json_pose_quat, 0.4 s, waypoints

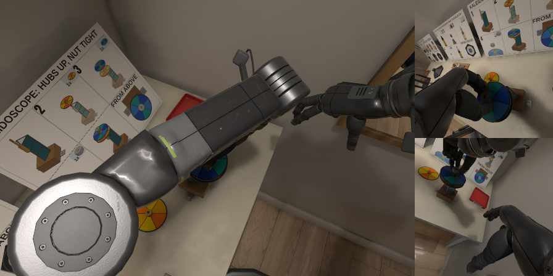R 413 -268 245, 0 0 -100, 83 56 0, 96, tips 15 -12 123, 23 106 124, 6 106 125, -10 41 66, -22 39 60. L 473 -35 207, 0 0 -100, -11 -99 0, 19, tips 15 -30 124, 24 -66 126, 6 -64 125, -10 -43 56, -22 -42 50. Base. Camera 256 49 691, 46 -18 -87, -37 -93 -1
{"right": {"position": [0.413, -0.268, 0.245], "rotation": [0.000, -0.471, -0.882, -0.001], "gripper": 0.096, "thumb": [0.015, -0.012, 0.123], "index": [0.023, 0.106, 0.124], "middle": [0.006, 0.106, 0.125], "ring": [-0.010, 0.041, 0.066], "little": [-0.022, 0.039, 0.060]}, "left": {"position": [0.473, -0.035, 0.207], "rotation": [0.000, 0.998, -0.056, 0.000], "gripper": 0.019, "thumb": [0.015, -0.030, 0.124], "index": [0.024, -0.066, 0.126], "middle": [0.006, -0.064, 0.125], "ring": [-0.010, -0.043, 0.056], "little": [-0.022, -0.042, 0.050]}, "base": [0.000, 0.000, 0.000]}

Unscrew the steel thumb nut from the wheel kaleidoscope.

{"right": {"position": [0.414, -0.268, 0.245], "middle": [0.005, 0.106, 0.125], "ring": [-0.010, 0.040, 0.067], "little": [-0.021, 0.039, 0.060]}, "left": {"position": [0.474, -0.034, 0.206], "rotation": [0.001, 0.921, -0.390, 0.001], "gripper": 0.024, "thumb": [0.014, -0.028, 0.124], "index": [0.024, -0.068, 0.126], "middle": [0.005, -0.066, 0.125]}}
